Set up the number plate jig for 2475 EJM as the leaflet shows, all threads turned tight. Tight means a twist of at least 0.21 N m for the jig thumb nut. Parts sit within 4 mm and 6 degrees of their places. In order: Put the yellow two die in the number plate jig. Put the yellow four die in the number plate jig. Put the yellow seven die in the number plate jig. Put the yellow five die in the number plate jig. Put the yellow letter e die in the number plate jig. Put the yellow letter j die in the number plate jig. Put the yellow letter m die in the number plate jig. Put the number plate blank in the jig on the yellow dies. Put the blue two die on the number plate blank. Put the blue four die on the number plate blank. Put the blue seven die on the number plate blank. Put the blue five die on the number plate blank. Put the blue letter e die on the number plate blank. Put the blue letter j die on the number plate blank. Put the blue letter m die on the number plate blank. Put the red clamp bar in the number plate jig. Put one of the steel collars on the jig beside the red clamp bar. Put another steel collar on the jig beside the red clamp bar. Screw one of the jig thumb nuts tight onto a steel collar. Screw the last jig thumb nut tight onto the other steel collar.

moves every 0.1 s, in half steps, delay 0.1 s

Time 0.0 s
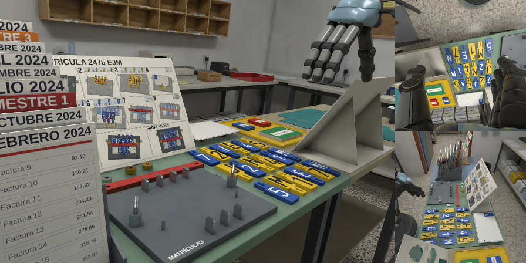C517 R585513438500600500413500450152t500408676i530590678m500590678r470590678e624382347

hold
R500502500t500503500i500497500m500497500r500497500
R500506500t500507500i500493500m500493500r500493500
R500506500t500510500i500490500m500490500r500490500
R500504500t500510499i500490499m500490499r500490499
Rt500509499i500490499m500490499r500490499
Rt500507500i500490500m500490500r500490500
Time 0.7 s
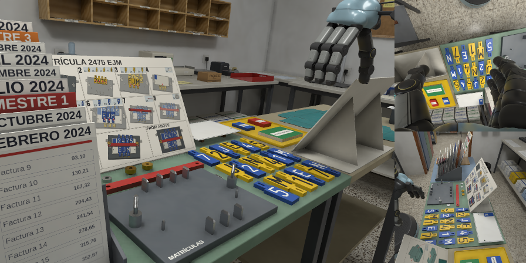C517 R585514438500600500413500450132t500421676i530576678m500576678r470576678e624383348

Rt500507500i500490500m500490500r500490500
Rt500507500i500489500m500489500r500489500
Rt500507500i500489500m500489500r500489500
Rt500508499i500489500m500489500r500489500
Rt500508499i500489500m500489500r500489500 B503500500
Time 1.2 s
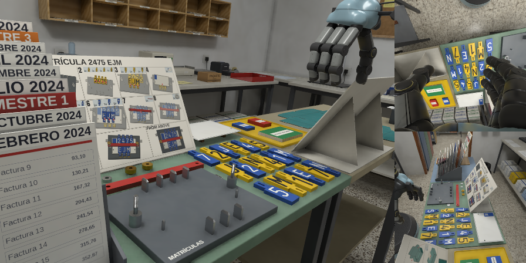C517 R585514438500600500413500450109t500429676i530561678m500561678r470561678e624383348

Rt500509499i500488500m500488500r500488500 B514500500
Rt500509500i500488500m500488500r500488500 B530500500
Rt500510500i500488500m500488500r500488500 B544500500
Rt500511500i500489500m500489500r500489500 B553500500
Rt500510500i500489500m500489500r500489500 B556500500
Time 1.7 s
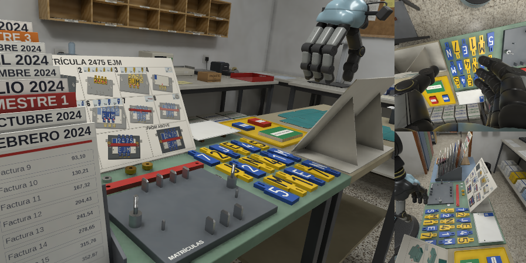C517 R577514452500600501413500450075t500443676i530542678m500542678r470542678e615383362

Rt500510500i500488500m500488500r500488500 B554500500
Rt500511500i500488500m500488500r500488500 B545500500
Rt500512500i500488500m500488500r500488500 B531500499
Rt500512500i500495500m500495500r500495500 B515500499
R503496495t500512500i500495500m500495500r500495500
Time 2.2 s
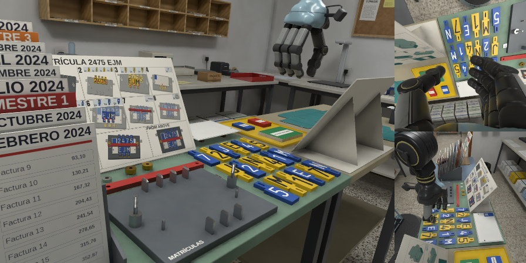C517 R568514469500600500413500450046t500457676i530527678m500527678r470527678e606383379

Rt500512500i500496500m500496500r500496500
Rt500512500i500497500m500497500r500497500
Rt500503499i500498499m500498499r500498499
Rt500512496i500493498m500493498r500493498
Rt500502500i500499500m500499500r500499500
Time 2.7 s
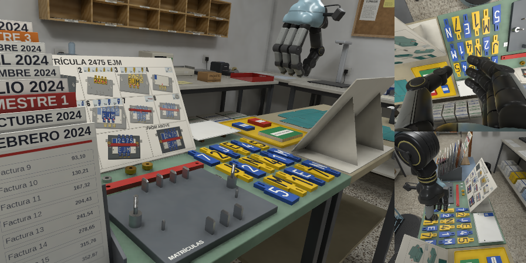C517 R568514469500600500413500450028t500471675i530522678m500522678r470522678e606383379

Rt500503501i500501501m500501501r500501501
Rt500501500i500501500m500501500r500501500
Rt500512496i500494498m500494498r500494498
Rt500501500i500501500m500501500r500501500
R494498499500504500500t500498502i500503501m500503501r500503501
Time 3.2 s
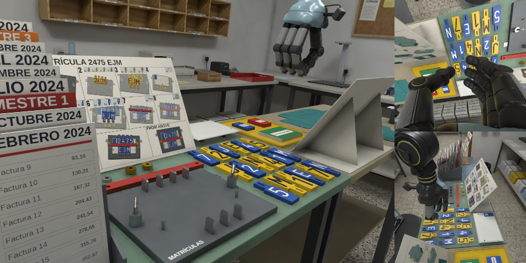C517 R568514469500600500413500450016t500479674i530519677m500519677r470519677e606383379

R486496499500508500500
R469508499500526500500
R453534498500550500500
R443554497500570500500
R443560497500582498500
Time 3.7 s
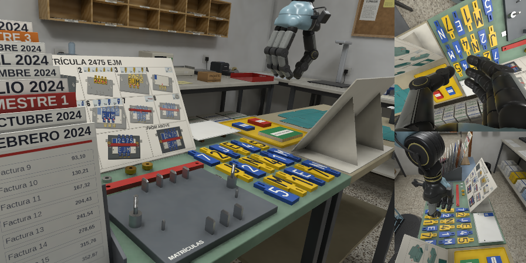C517 R559519469500600500402500481023t500476676i530522678m500522678r470522678e598385381

R448558496500586498500
R450554495502588500500
R453552498502588500500
R456550496502588500500
R458550497500588500500
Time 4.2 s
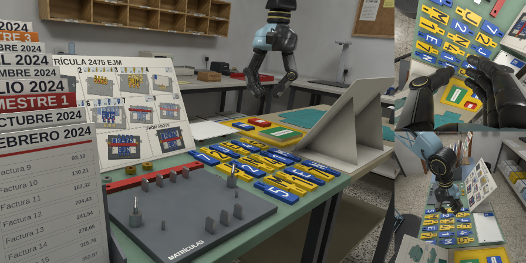C517 R547534468500600500417500556023t500476676i530522678m500522678r470522678e581392385

R457550498500588500500
R457550498502588498500
R458550497502588498500
R456548496502588500500
R457550498502586500500
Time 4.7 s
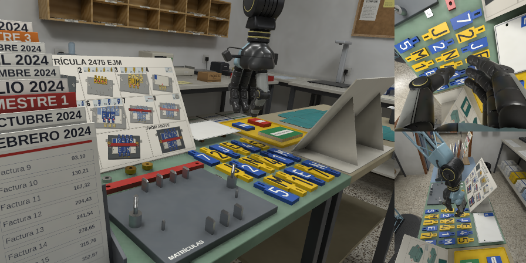C517 R535547467500600500481500598023t500476676i530522678m500522678r470522678e564401386

R455554498502586500500
R452558495502588500500
R452560495502586500500
R453564498500580500500
R459560499502564500500
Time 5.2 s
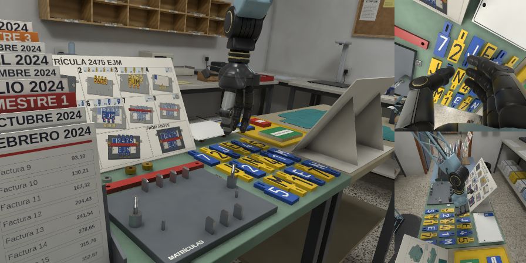C517 R523562466500600499554500584023t500476676i530522678m500522678r470522678e546414385

R471552500502546500500
R484534498502526500500
R494516499
hold
hold
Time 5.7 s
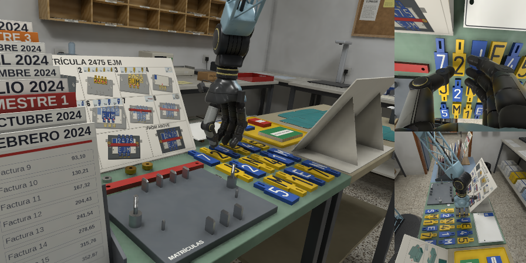C517 R519570466500600500572500570023t500476676i530522678m500522678r470522678e540421385

R500498500500500500500
R500500500
hold
R502506498
R505516495
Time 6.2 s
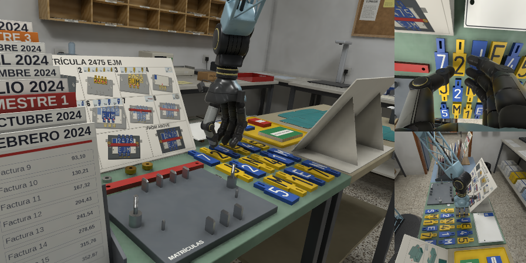C517 R519570466500600500572500570023t500476676i530522678m500522678r470522678e540421385

R506526493
R503528497
R502524500
R502518500
R500512498t500504500i500497500m500497500r500497500
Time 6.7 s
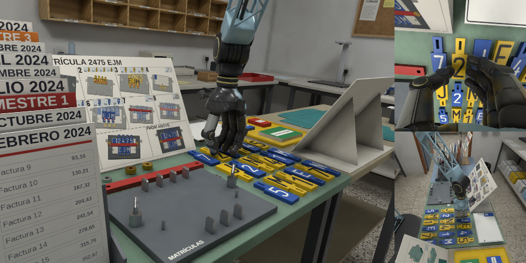C517 R520576465500600500572500570023t500476676i530522678m500522678r470522678e540424387

R500508500t500505500i500495500m500495500r500495500
R500506500t500505500
Rt500505500i500495500m500495500r500495500
Rt500506500i500495500m500495500r500495500
Ri500495500m500495500r500495500
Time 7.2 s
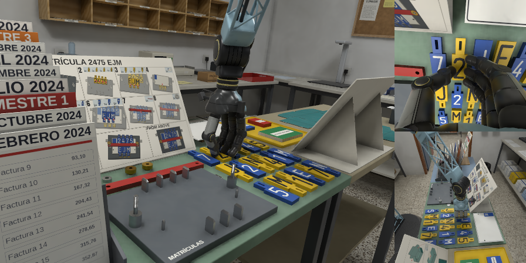C517 R520576465500600500572500570014t500480677i530518678m500517678r470517678e540424388

Rt500507499i500494500m500494500r500499500
Rt500507499i500499499m500499499
Rt500503499i500498499m500498499r500498499
R500498498t500514494i500491497m500491497r500491497
R500478498t500525487i500484494m500484494r500484494
R492458482t500532482i500480492m500480492r500480492
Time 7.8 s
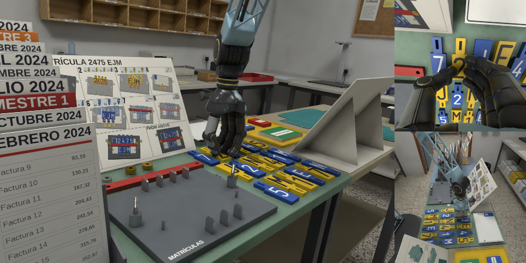C517 R520575465500600500572500570012t500482677i530517679m500517679r470517679e540423387

R480442454
R467446427
R460460407
R456476396
R453486393
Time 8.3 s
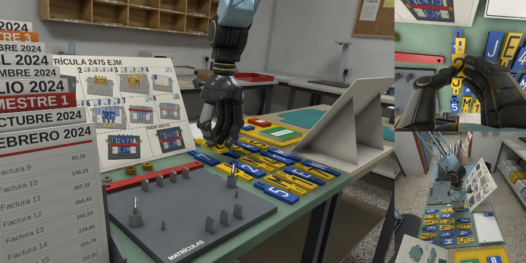C517 R513564449500600500572500570012t500482677i530517679m500517679r470517679e537410372

R453492393
R453492393
R453494391e474476426
R453492391
R453494391
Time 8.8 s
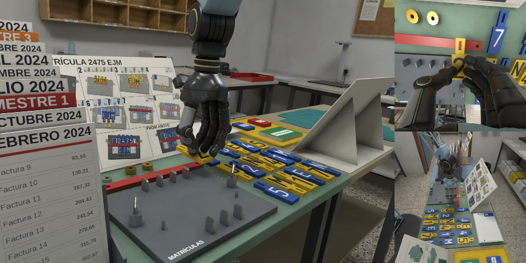C517 R501562421500600500572500570012t500482677i530517679m500517679r470517679e531403354

R453494393
R454496395
R455500401
R465506418
R474514443
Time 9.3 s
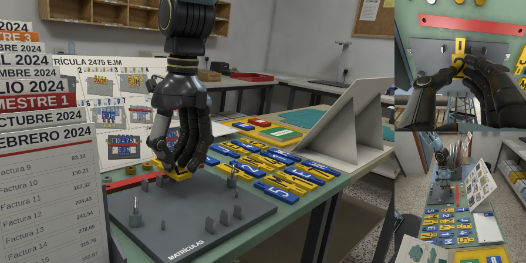C517 R488562393500600500572500570012t500482677i530517679m500517679r470517679e527399337

R487516468
R495510487
hold
hold
hold
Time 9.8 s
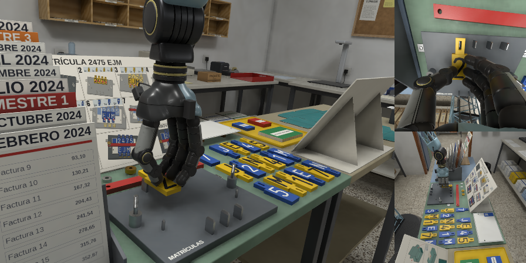C517 R486564389500600500572500570012t500482677i530517679m500517679r470517679e525400335

R498500498
R497502497500502500500
R498504498
R500506500
R502508500
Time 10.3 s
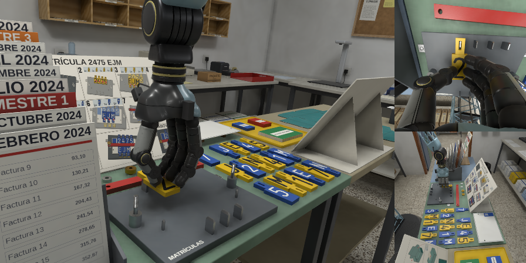C517 R486565388500600500572500569012t500482677i530517679m500517679r470517679e524401335

R500512500
R500518500
R500524500
R500526500
R500524500i500481492m500481492r500481492
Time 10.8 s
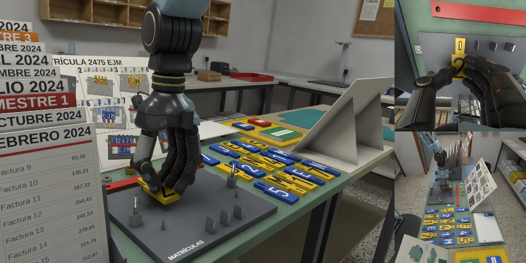C517 R486570388500600500572500569012t500482677i530517679m500517679r470517679e522404337

R500516500t500524487i500486494m500486494r500486494
R502508500t500509495i500496497m500496497r500496497
Rt500497499i500503499m500503499r500503499
R500500500t500496499i500504499m500504499r500504499
Rt500495500i500504500m500504500r500504500
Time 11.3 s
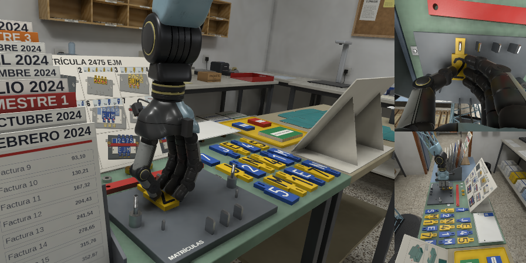C517 R486572388500600500572500569015t500480675i530518678m500518678r470519678e521405338

hold
R502496500i500502500m500502500r500502500
R503482503t500498500i500502500m500502500r500502500
R506468510
R521462534
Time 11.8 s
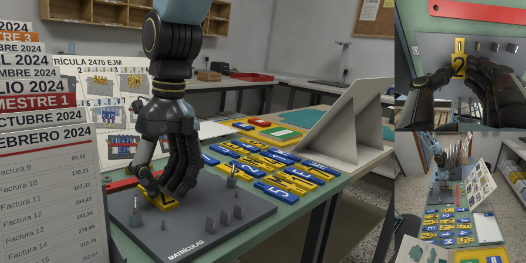C517 R486568390500600500572500569023t500476676i530522678m500522678r470522678e523403337

R540468558
R556480580
R562490588
R566496589
R568500587
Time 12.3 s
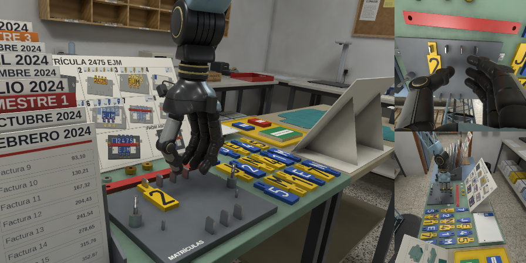C517 R501564410500600500572500569023t500475676i530522678m500522678r470522678e531400349

R573502586
R575502585
R577504583
R578504579
R581504578
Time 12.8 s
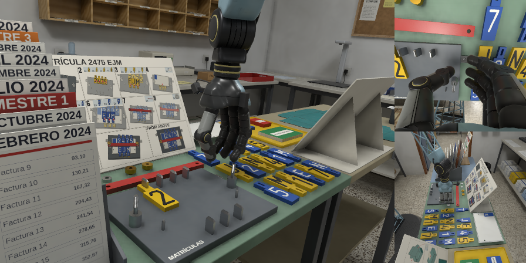C517 R521565432500600500572500569023t500475676i530522678m500522678r470522678e540402365

R581502576
R584502572
R586502571
R589502567
R590504566
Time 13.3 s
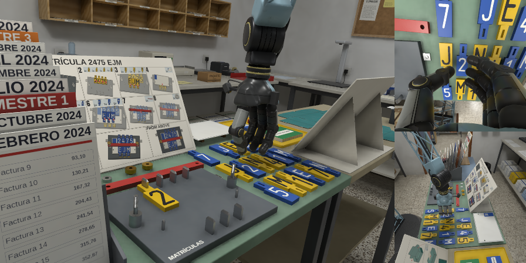C517 R540565449500600500572500569023t500475676i530522678m500522678r470522678e551404380

R585508558
R576512552
R557518538
R538520523
R516514510
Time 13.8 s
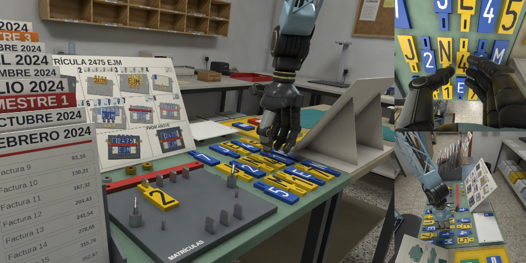C517 R558569460500600500572500569023t500475676i530522678m500522678r470523678e561408390

hold
R500500500
R500500500500498500500
R500500500
hold
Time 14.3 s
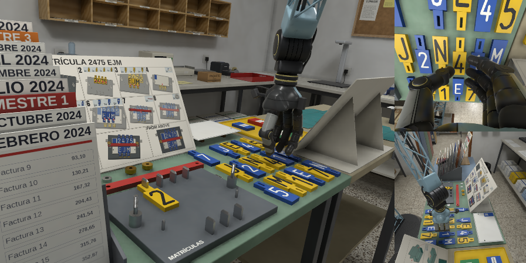C517 R558570461500600500572500570023t500475676i530522678m500522678r470522678e561409391

R500500498
R500510500
R502520500
R502528500
R500526500
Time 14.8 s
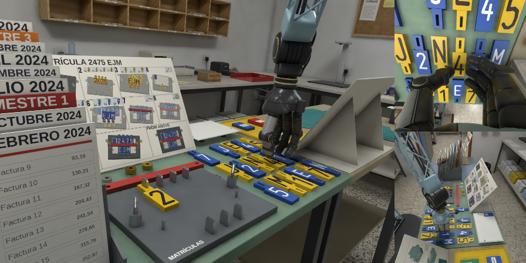C517 R559574461500600500572500570023t500475676i530522678m500522678r470522678e561411392

R500522500
R500516500t500501500i500499500m500499500r500499500
R500510498t500504500i500496500m500495500r500496500
R500506498
Rt500504500i500496500m500495500r500496500
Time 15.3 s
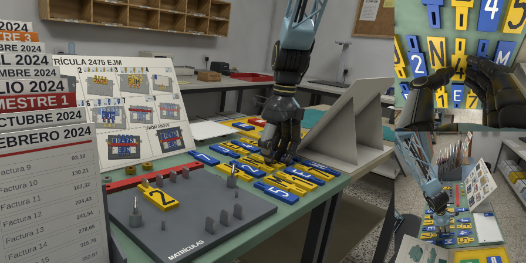C517 R558577461500600500572500570019t500477676i530520678m500520678r470519678e561413394

Rt500505500i500501500m500495500r500496500
Ri500501500m500495500r500496500
R500506500500498500500t500505500m500494500r500496500
Rt500506500m500493499r500495500
R500506498m500493499r500501500
